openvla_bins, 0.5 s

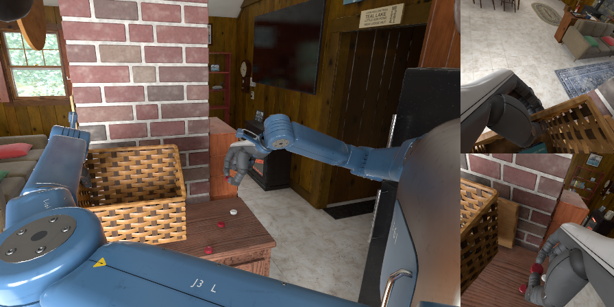R -7 94 1007, -39 88 28, -29 -41 87, 11, tips 25 42 155, 25 87 157, 9 63 92, -14 60 82, -31 59 74. L -472 103 897, 12 39 91, 93 -36 3, 11, tips 21 -47 175, 30 -77 177, 6 -82 178, -18 -83 173, -39 -79 155. Camera 617, 2 -95 -32

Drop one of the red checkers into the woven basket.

78 87 98 137 115 126 0 128 127 128 128 128 128 128 127 130 128 127 130 129 127 130 126 129 125 127 129 125 0 128 128 128 128 128 128 128 128 128 128 128 128 128 128 128
